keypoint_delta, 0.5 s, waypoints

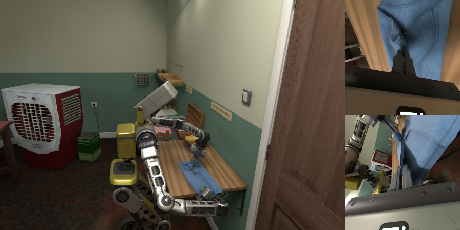R 191 784 1029, -33 17 93, 63 77 9, 4. L 160 760 1282, -34 94 -4, 94 34 -9, 4. Base. Camera 1570, 1 31 95, 100 -3 0

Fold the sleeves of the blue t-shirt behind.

R507508500502492503494508497 L528526501483496507477488513 B500500500
